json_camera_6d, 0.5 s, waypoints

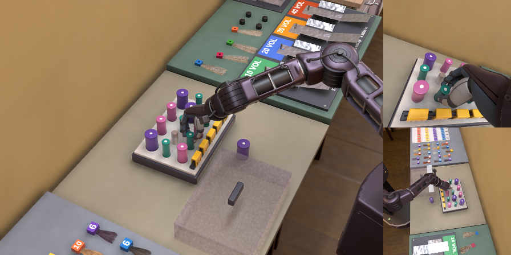R -3 21 1349, -18 80 57, -63 -54 55, 18, tips 14 22 105, 21 53 106, 5 54 105, -8 35 47, -18 35 43. Base. Camera 1049, -1 -71 -70
{"arm": {"position": [-0.003, 0.021, 1.349], "rotation": [-0.752, 0.259, -0.606, -0.633, -0.540, 0.554], "gripper": 0.018, "thumb": [0.014, 0.022, 0.105], "index": [0.021, 0.053, 0.106], "middle": [0.005, 0.054, 0.105], "ring": [-0.008, 0.035, 0.047], "little": [-0.018, 0.035, 0.043]}, "base": [0.000, 0.000, 0.000]}

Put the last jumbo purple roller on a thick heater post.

{"arm": {"position": [0.032, 0.000, 1.329], "rotation": [-0.752, 0.259, -0.606, -0.633, -0.540, 0.554], "gripper": 0.043, "thumb": [0.013, 0.012, 0.105], "index": [0.020, 0.067, 0.105], "middle": [0.005, 0.067, 0.105], "ring": [-0.008, 0.034, 0.052], "little": [-0.017, 0.033, 0.048]}, "base": [0.000, 0.000, 0.000]}
